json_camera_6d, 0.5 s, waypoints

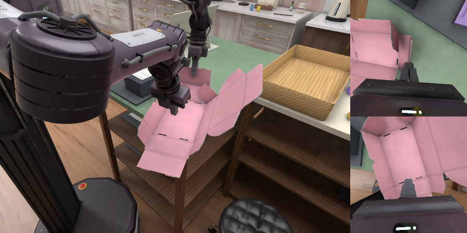R -3 -19 718, 12 54 83, 87 36 -35, 0. L 82 -187 945, -6 88 47, 29 -43 85, 2. Base. Camera 544, 1 -79 -61
{"right": {"position": [-0.003, -0.019, 0.718], "rotation": [0.487, -0.763, 0.425, 0.865, 0.357, -0.353], "gripper": 0.000}, "left": {"position": [0.082, -0.187, 0.945], "rotation": [-0.956, -0.189, 0.224, 0.286, -0.434, 0.854], "gripper": 0.002}, "base": [0.000, 0.000, 0.000]}

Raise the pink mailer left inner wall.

{"right": {"position": [0.005, -0.020, 0.694], "rotation": [0.379, -0.774, 0.507, 0.924, 0.284, -0.258], "gripper": 0.055}, "left": {"position": [0.048, -0.212, 0.976], "rotation": [-1.000, -0.022, 0.002, 0.013, -0.464, 0.886], "gripper": 0.030}, "base": [0.000, 0.000, -0.001]}
